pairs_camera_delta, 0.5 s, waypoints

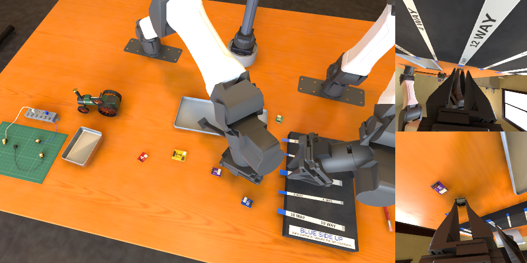R 97 94 631, 28 64 72, 63 -69 37, 19. L 229 97 601, -72 21 66, -20 85 -48, 25. Camera 620, -1 -49 -87

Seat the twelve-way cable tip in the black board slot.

R: position x=-80 y=-66 z=+26 rotation rx=-0.2 ry=+19.7 rz=+36.5 grip=-4 | L: position x=+0 y=-1 z=+0 rotation rx=+0.5 ry=+0.3 rz=-0.7
